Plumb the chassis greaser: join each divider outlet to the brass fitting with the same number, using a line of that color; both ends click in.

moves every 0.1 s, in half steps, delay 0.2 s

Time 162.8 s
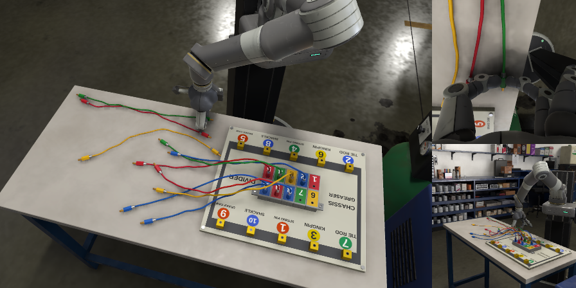C557 R488731431501600505521495598006t500483658i530621660m500512660r470624657e555601390

R500488500t500504499i500497503m500495498r500493506
R500478500i500496503m500494498r500492506
R500472500t500504498i500493505m500493497r500493506
R500472500t500505498i500492506m500492496r500492506
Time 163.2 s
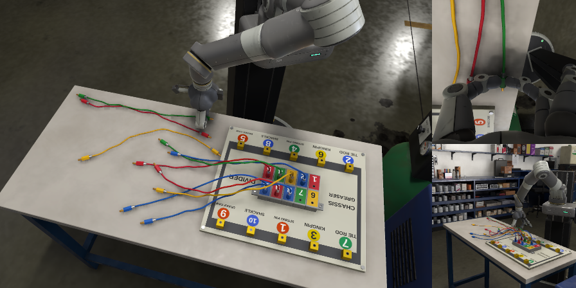C557 R488727431501600505521495598005t500483658i530617663m500512660r470616664e556599391

R500478500i500492505m500491495r500492505
R500488502t500506497i500492505m500490495r500495504
Ri500493504r500495503
Ri500492505r500494504
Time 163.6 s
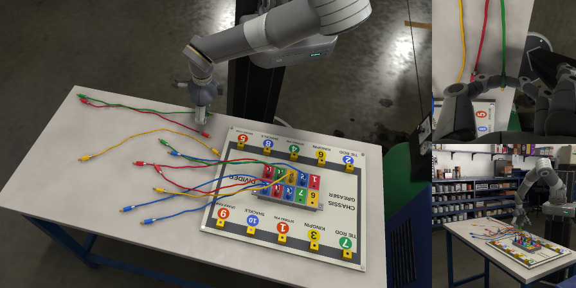C557 R488724431501600505521495598005t500484658i530608669m500512660r470608670e558595393

Ri500492504m500490494r500496502
R500496498t500508496m500487492r500498501
R499484494i500499500m500486492r500501499
R499470488t500509495i500504498m500485491
